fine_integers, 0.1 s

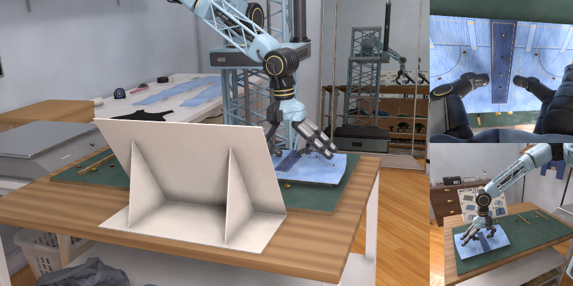R 632 363 50, 0 7 -100, 0 100 7, 45, tips 0 -35 158, 30 124 157, 0 33 160, -30 124 158. Base. Camera 1952 777 520, -86 -43 -29, -43 90 -7
63158,36344,4979,-3,31359,1132,4515,0,-3535,15793,3034,12419,15722,0,3309,16009,-3034,12411,15759,0,0,0

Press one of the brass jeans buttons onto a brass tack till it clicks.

63812,34909,6722,432,31345,1123,3168,0,-2666,15793,3034,12443,15795,0,2599,16008,-3034,12444,15729,10,2,1
